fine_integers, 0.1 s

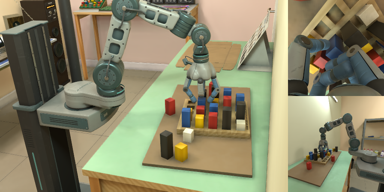R 567 73 952, 3 0 -100, 99 12 3, 40, tips 0 -30 157, -16 0 128, 0 30 157, 22 0 96. Base. Camera 803 -1115 1536, -34 84 -42, 94 35 -7
56741,7310,95243,20657,23351,280,4050,0,-2983,15734,-1573,0,12752,0,2967,15738,2248,0,9627,0,0,0

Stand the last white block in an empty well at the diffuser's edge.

56742,7309,95255,20657,23350,283,3785,0,-2899,15731,-1900,0,12487,0,2825,15737,2335,0,9858,-1,0,-3
